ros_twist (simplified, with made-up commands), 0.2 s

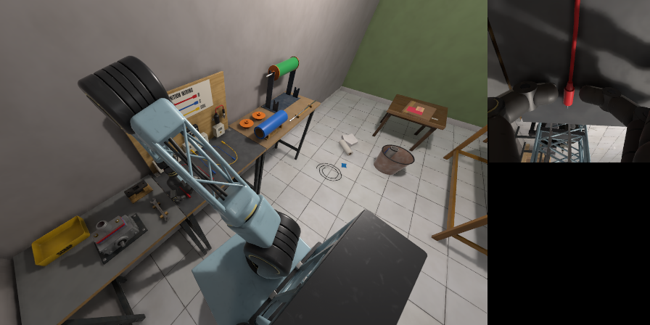R 574 109 6, -21 -4 -98, 18 -98 0, 25, tips 0 -25 158, 30 122 159, 0 23 160, -30 125 157. Base. Camera 0 155 831, 52 -41 -75, -62 -78 0

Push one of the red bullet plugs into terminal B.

twist: {linear: {x: -0.002, y: -0.001, z: -0.009}, angular: {x: 0.00, y: 0.00, z: 0.00}}
gripper: {position: 0.025}
thumb: {thumb_x: 0.000, thumb_y: 0.000, thumb_z: 0.000}
index: {index_x: 0.000, index_y: 0.013, index_z: -0.014}
middle: {middle_x: 0.000, middle_y: 0.000, middle_z: 0.000}
ring: {ring_x: 0.000, ring_y: 0.000, ring_z: 0.000}
cmd_vel: {linear: {x: 0.000, y: 0.000}, angular: {z: 0.00}}
